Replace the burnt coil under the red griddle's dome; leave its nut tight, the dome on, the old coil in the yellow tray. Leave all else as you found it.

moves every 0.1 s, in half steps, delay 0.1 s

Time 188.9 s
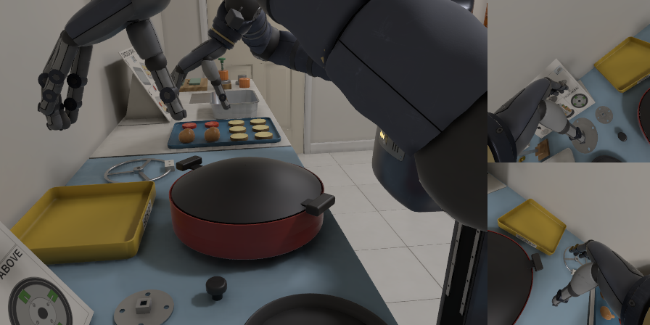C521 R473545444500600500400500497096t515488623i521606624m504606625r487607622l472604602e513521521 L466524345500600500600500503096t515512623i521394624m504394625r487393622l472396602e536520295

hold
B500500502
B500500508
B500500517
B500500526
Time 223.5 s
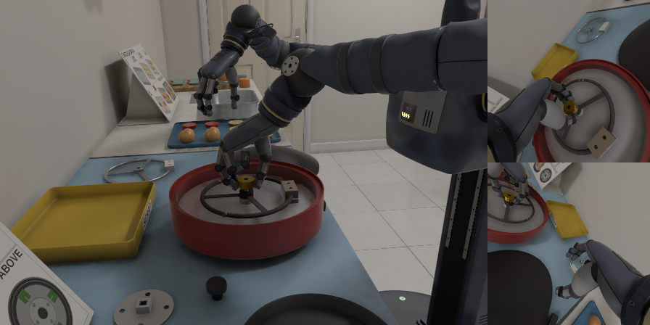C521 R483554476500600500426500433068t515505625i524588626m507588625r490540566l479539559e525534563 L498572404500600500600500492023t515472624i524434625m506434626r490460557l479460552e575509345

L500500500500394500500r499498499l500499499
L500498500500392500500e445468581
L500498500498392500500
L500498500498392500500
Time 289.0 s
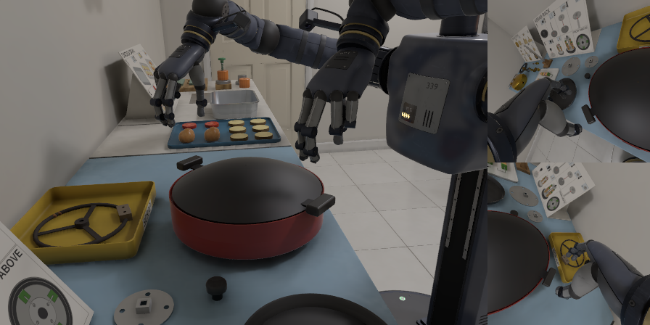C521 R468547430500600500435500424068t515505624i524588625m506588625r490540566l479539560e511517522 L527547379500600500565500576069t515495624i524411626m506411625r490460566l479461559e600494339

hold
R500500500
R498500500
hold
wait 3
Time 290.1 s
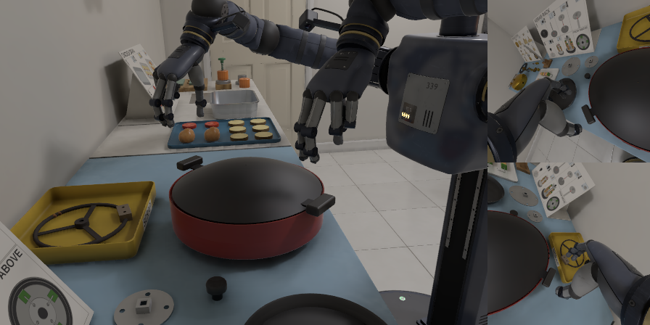C521 R468547429500600500435500424068t515505624i524588625m506588625r490540566l479539560e511517522 L527547379500600500565500576069t515495624i524411626m506411625r490460566l479461559e600494339

hold
hold
hold
hold
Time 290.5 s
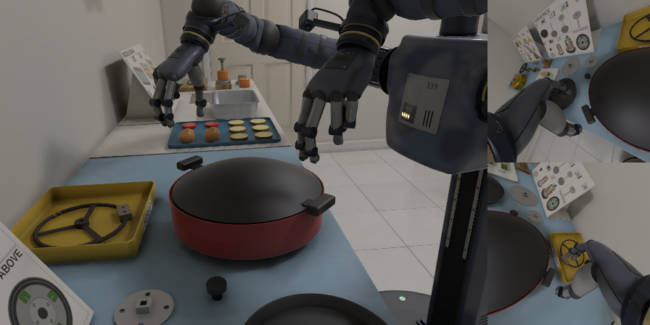C521 R468547429500600500435500424068t515505624i524588625m506588625r490540566l479539560e511517522 L527547379500600500565500576069t515495624i524411626m506411625r490460566l479461559e600494339

done
